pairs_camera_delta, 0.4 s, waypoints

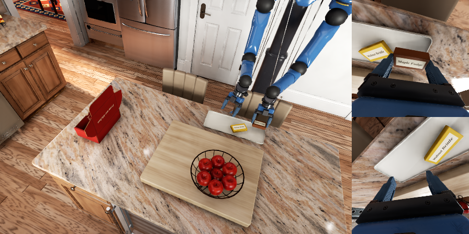R 348 -39 1419, -34 81 47, 68 56 -47, 81. L 547 40 1401, -15 86 50, 94 29 -21, 83. Base. Camera 1123, 4 -67 -75

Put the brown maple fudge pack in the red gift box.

R: position x=+0 y=+0 z=+0 | L: position x=+142 y=-62 z=+4 rotation rx=-2.4 ry=-0.5 rz=+1.0 grip=-2 | base forward=+0 left=+0 turn_left=+0.0
